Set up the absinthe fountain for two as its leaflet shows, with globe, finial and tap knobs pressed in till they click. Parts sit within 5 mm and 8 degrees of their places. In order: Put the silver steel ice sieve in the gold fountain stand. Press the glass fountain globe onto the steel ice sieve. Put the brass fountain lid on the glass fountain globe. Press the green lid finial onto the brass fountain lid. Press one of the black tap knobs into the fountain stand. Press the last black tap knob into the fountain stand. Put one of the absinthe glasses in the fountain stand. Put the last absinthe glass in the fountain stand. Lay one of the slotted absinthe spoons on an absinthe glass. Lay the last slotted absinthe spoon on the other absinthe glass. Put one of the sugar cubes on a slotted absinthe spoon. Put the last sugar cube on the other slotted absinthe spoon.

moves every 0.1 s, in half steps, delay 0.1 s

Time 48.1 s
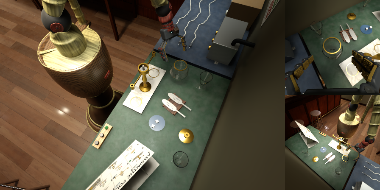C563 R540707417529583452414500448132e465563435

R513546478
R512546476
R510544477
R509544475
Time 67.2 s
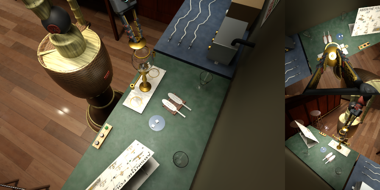C563 R485640396527590465422500438029e380519415

hold
R496498500
hold
hold
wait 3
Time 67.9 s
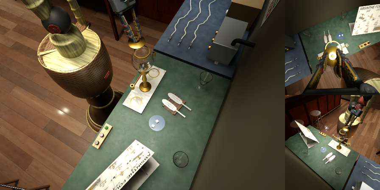C563 R484640397528590465422500438029e379519415

hold
R496496495
hold
R497496497
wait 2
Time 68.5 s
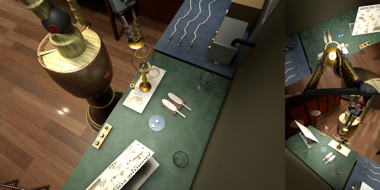C563 R484640397528590465422500438029e379519415

hold
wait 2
R504500488
R511504478
R515506474
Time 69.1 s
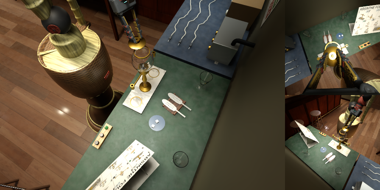C563 R485640396527590466422500438029e379519415

R515504474
R514504475500500500500
R510506477
R507510484
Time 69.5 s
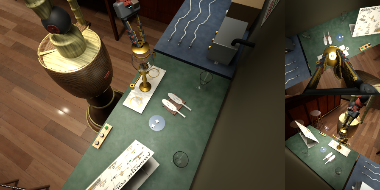C563 R489642390527590466422500438029e385519416

R501512491
R497512497
R496510500
R496510500
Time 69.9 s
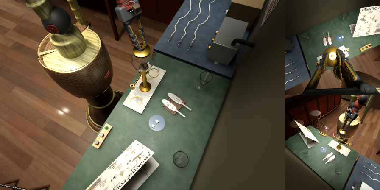C563 R490646389527590466422500438029e388519416

R497508499
R497504499
hold
hold
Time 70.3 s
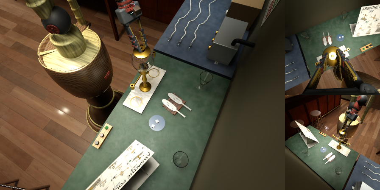C563 R490648389527590466422500438029e390519416

R496498500500500500514
hold
hold
hold
R497496497
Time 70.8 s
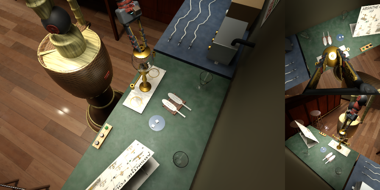C563 R490648389527590466422500438037e390519416

hold
hold
hold
R494476502
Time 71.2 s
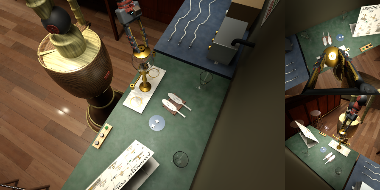C563 R490647389527590466422500438043e390519416

R489460500500502500500
R468464479499512498500
R446488451497522497500e463506504
R430512429497530497500
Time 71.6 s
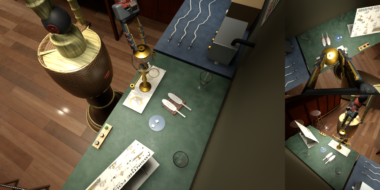C563 R486642386526590464418500442043e384519416

R428530419497532499500
R430546418496534500500
R432556422496532500500
R437566429496528500500
